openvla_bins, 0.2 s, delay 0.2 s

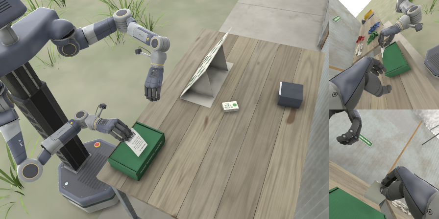R -159 112 1122, 80 58 17, 44 -37 -82, 0, tips 15 41 123, 21 52 125, 4 52 124, -12 47 121, -28 50 109. L -56 -75 1199, 9 64 76, 35 -73 58, 42, tips 15 -18 125, 21 -75 125, 4 -76 125, -13 -76 121, -27 -78 109. Base. Camera 1922, -9 -64 -76

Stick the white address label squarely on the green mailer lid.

127 133 135 133 130 126 0 128 128 128 128 128 128 128 128 128 128 128 128 128 128 128 126 160 127 128 129 130 112 128 128 128 128 128 128 128 128 128 128 128 128 128 128 128 128 128 128
